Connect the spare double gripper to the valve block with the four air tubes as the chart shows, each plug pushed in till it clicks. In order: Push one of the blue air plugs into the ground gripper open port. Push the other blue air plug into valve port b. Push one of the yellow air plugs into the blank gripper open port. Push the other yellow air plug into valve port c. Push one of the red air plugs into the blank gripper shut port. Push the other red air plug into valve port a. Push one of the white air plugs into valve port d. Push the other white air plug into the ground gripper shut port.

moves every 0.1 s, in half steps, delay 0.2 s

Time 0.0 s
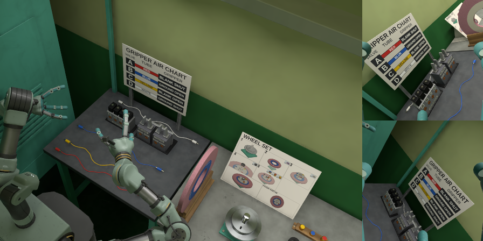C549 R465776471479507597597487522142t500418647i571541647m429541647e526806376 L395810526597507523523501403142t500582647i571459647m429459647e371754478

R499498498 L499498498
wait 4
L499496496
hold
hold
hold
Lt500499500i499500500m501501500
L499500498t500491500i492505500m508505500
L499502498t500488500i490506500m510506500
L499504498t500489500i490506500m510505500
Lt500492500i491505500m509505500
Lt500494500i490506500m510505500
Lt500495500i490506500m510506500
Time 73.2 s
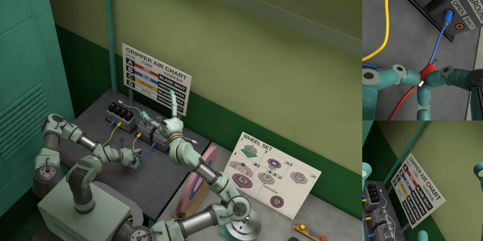C549 R509760484470507595594487531142t500418647i571541647m429541647e578789395 L481893515556568547554427541009t500513631i512495632m489496632e385829506

L507512583504456494500
L512516566503470497500i490502494
L510514539t500497498i493503496m507502496
L505508519m507502495
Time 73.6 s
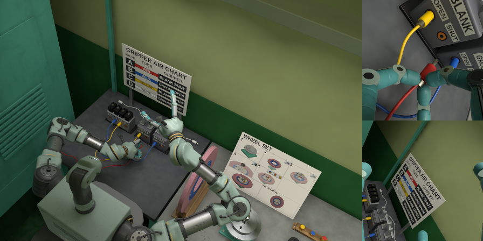C549 R509760484470507595594487531142t500418647i571541647m429541647e578789395 L481894530542565563537424554009t500513632i511495632m490496632e391833506

Lt500496497i492503495m509503495
hold
L499498498t500497499
Li491503495
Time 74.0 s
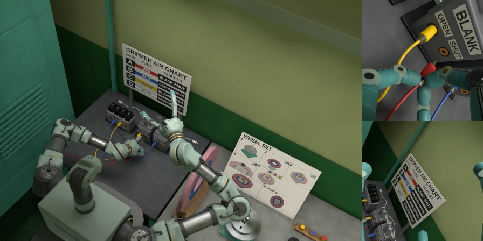C549 R509760484470507595594487531142t500418647i571541647m429541647e578789395 L482896534540565565534424555007t500512630i511495632m490496632e393834506

L500498500
L503494507503502497500
L508492516505504496500
L510492522
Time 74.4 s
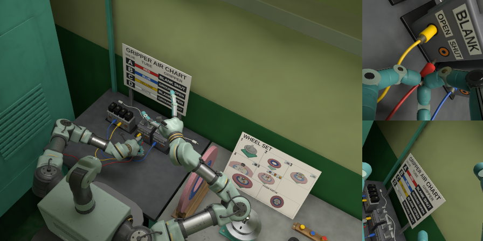C549 R509760484470507595594487531142t500418647i571541647m429541647e578789395 L482896534540565565534424555007t500511630i511495633m490496633e393834505

L512494521i491504494
L511496517
L510496515
L509496512
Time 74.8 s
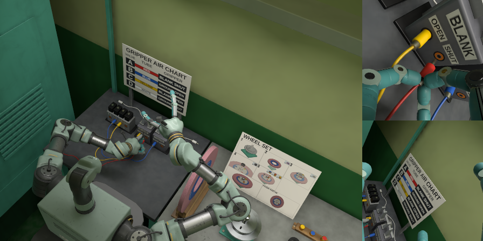C549 R509760484470507595594487531142t500418647i571541647m429541647e578789395 L484895537542563566534422553007t500511630i511495633m490496633e394834506

L509496512
hold
hold
hold
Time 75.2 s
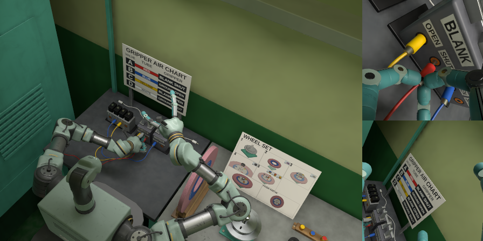C549 R509760484470507595594487531142t500418647i571541647m429541647e578789395 L486895539542563565534422553007t500511630i511495633m490496633e395833506

Lm510504494
hold
L501496502
L502496506t500497499i490504493m511504493
L505494509i489504493
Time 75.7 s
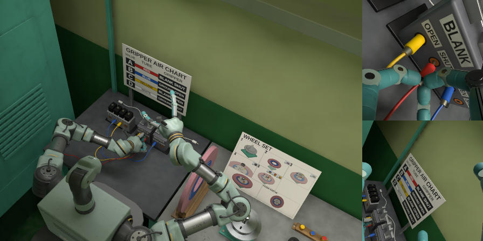C549 R509760484470507595594487531142t500418647i571541647m429541647e578789395 L486895540542563565534422553007t500510630i511495633m490496633e395833506

L507494514
L511492519i489505493
L511494519
L512492521t500497499m511505492
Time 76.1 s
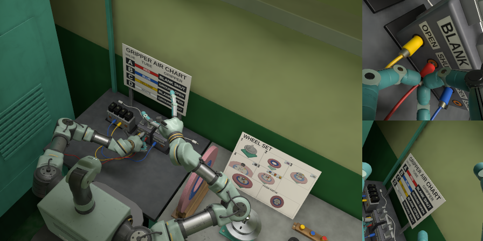C549 R509760484470507595594487531142t500418647i571541647m429541647e578789395 L487895541542563565534423553006t500510630i511494633m490495633e396833506

L510492522
L511492524
L507494514
L501494504
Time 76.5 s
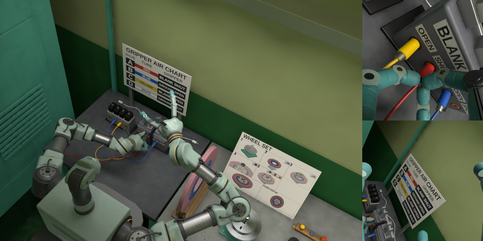C549 R509760484470507595594487531142t500418647i571541647m429541647e578789395 L487895542542564565534423554005t500507629i512494632m490495632e397832506

L497496497
L492498490
L491498488
Lm512505493
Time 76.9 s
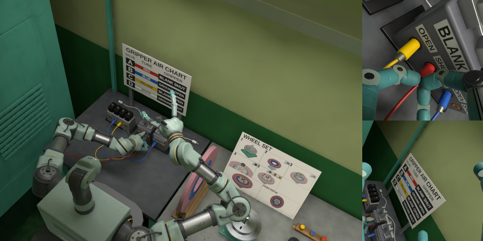C549 R509760484470507595594487531142t500418647i571541647m429541647e578789395 L487895542542563565534422553005t500508629i511495633m490496633e397833506

Lt500498499i488504492
Li488504492m512504492
Lt500497499
hold
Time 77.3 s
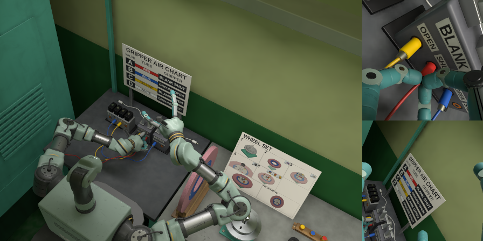C549 R509760484470507595594487531142t500418647i571541647m429541647e579789395 L487895541542563566534422553004t500509630i511497633m490498634e396833506

hold
L495496491t500501500i493501494m507501494
L494496489t500508502i501496497m498496497
L493494488t500513503i507493499m492492499
L493490488i509492500m491491500
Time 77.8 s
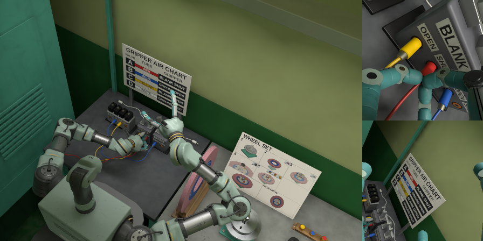C549 R509760484470507595594487531142t500418647i571541647m429541647e578789395 L487895541542563566534422553006t500510630i511497632m489497633e396833506

L492478490i509493501
L488466490500498500500i507495501
L460456483497486499500t500501500i505496501m499499500
L427456476496470500500i502499501
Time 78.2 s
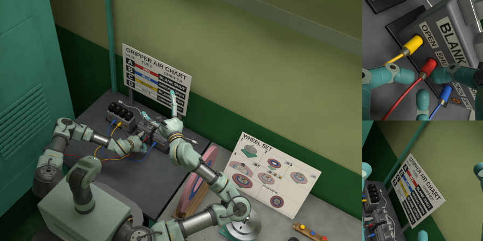C549 R509760484470507595594487531142t500418647i571541647m429541647e578789395 L485892539542563566534422553028t500521633i520488632m481489633e394832506

L391472472493454498500i498501500
L371492473491442499500i497502500
L359504476490436497500e452516486
L355510477490434497500
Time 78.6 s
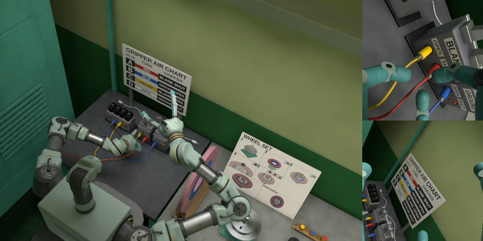C549 R509760484470507595594487531142t500418647i571541647m429541647e578789395 L471887536529565571521424561029t500522633i520488633m481489633e387832505

L354512475491434499500
L355512477491432499500
L355514477489432500500
L355512477489432500500
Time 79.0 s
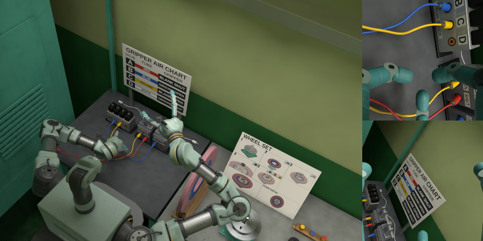C549 R509760484470507595594487531142t500418647i571541647m429541647e578789395 L447890532503569573496427569028t500522633i519489633m481489633e378834503

L355512477489432500500
L353512478491432499500
L353514478491432499500
L353514478490432497500
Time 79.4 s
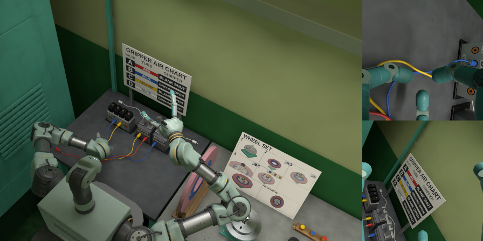C549 R509760484470507595594487531142t500418647i571541647m429541647e578789395 L423892529478573565470432567028t500522633i519489633m481489633e368834499

L354512480490434497500
L356510479490434497500
L363510481489438500500
L373510481491442499500
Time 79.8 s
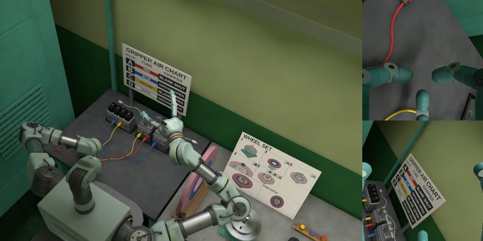C549 R509760484470507595594487531142t500418647i571541647m429541647e578789395 L399895525458576549446436554028t500522633i519489633m481489633e356830495

L401506486493454498500
L430504490496466500500
L461500493
L483498495498492501500
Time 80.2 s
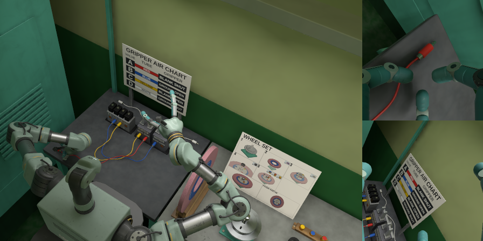C549 R509760484470507595594487531142t500418647i571541647m429541647e578789395 L381896522447579532432438540028t500522633i519489633m481489633e347825491

hold
hold
hold
hold
L494506502500502500500
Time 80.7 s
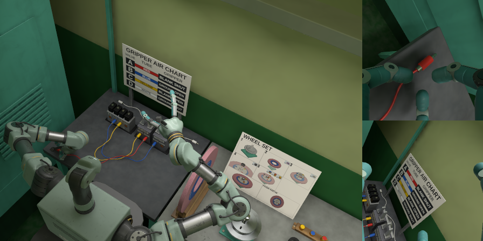C549 R509760484470507595594487531142t500418647i571541647m429541647e578789395 L379896522446579529431439538028t500522633i519489633m481489633e347824490

L488518507500504500500
L476532511500506500500
L471540515502508499500
L475538513
L481528511502506499500t500496500i496502500m504503500
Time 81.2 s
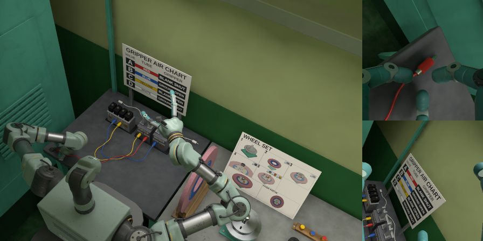C549 R509760484470507595594487531142t500418647i571541647m429541647e578789395 L376901524447579530432439540028t500522633i519489633m481489633e345825489

L489518504i496503500
L496510500t500496500i496503500m504503500
L499506498t500496500i496503500m505503500
Lt500496500i495502500m505502500
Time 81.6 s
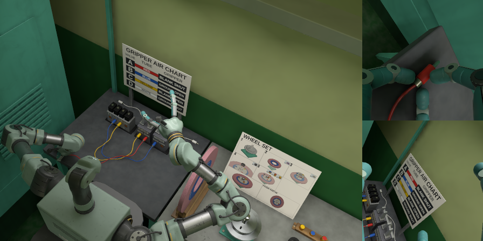C549 R509760484470507595594487531142t500418647i571541647m429541647e578789395 L373905525448579532433438541020t500518633i516492633m484491633e344826488

Lt500496500i495502500m505502500
L499502498t500501500i495501500m505502500
Li495502500m505502500
Lt500498499i497501498m502501498
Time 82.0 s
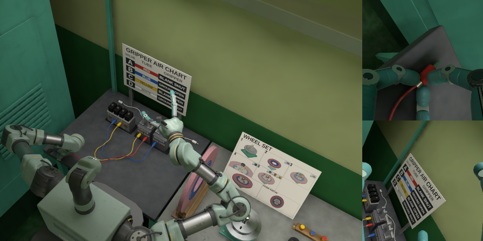C549 R509760484470507595594487531142t500418647i571541647m429541647e578789395 L373905525448579532433438541012t500516633i512494633m489494633e344826488

Lt500495498i495501496m505502496
Lt500494497i494501495m506502495
hold
Li493503495m507503495
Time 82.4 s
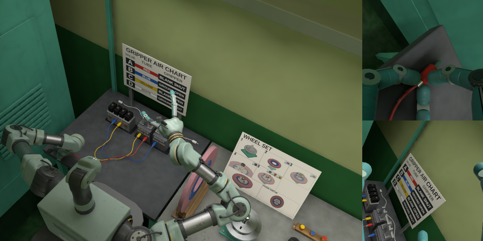C549 R509760484470507595594487531142t500418647i571541647m429541647e578789395 L373906525448579533433438541010t500514631i512495633m489494633e345826488

L499492496i492503494m508503494
L499478496i491503493m508504493
L508456504501508502500
L525434514503522501500t500498500m509504493
L544432526505538502500i491503494m509503493
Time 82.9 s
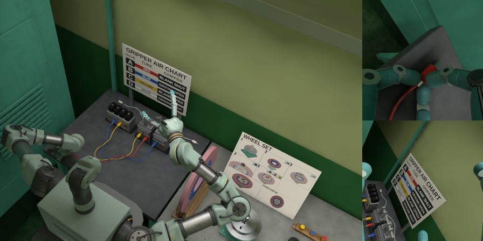C549 R509760484470507595594487531142t500418647i571541647m429541647e578789395 L373904525448579532433439541009t500513630i511495633m489495633e344825488

L561446537509552501500
L567468543510560503500t500499500
L571482548510564503500
L571490548510564503500m509502494
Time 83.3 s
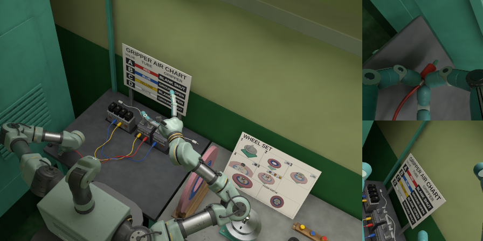C549 R509760484470507595594487531142t500418647i571541647m429541647e578789395 L380895530455577545443437553008t500512631i511495632m489495632e343823488

L571492548510564503500e507498506
L571492548511564502500
L571492548511566502500i491502494
L569492549511566500500
